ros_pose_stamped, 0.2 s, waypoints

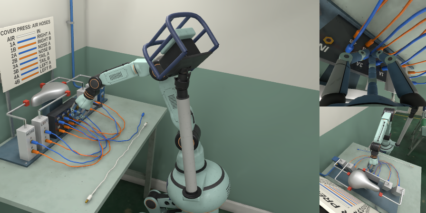R 589 46 110, 49 9 -87, -18 98 0, 3, tips 0 -17 147, 6 1 148, -5 2 148. Base. Camera -205 1296 919, 23 -87 -44, -95 -30 10
pose: {position: {x: 0.5889, y: 0.0460, z: 0.1101}, orientation: {x: -0.087, y: 0.963, z: 0.022, w: 0.255}}
gripper: {position: 0.0033}
thumb: {thumb_x: 0.0000, thumb_y: -0.0173, thumb_z: 0.1469}
index: {index_x: 0.0060, index_y: 0.0014, index_z: 0.1483}
middle: {middle_x: -0.0053, middle_y: 0.0015, middle_z: 0.1482}
base: {forward: 0.0000, left: 0.0000, turn_left: 0.000}

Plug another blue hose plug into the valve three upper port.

pose: {position: {x: 0.5944, y: 0.0453, z: 0.1100}, orientation: {x: -0.087, y: 0.963, z: 0.022, w: 0.255}}
gripper: {position: 0.0010}
thumb: {thumb_x: 0.0000, thumb_y: -0.0106, thumb_z: 0.1440}
index: {index_x: -0.0063, index_y: -0.0033, index_z: 0.1420}
middle: {middle_x: 0.0061, middle_y: -0.0032, middle_z: 0.1420}
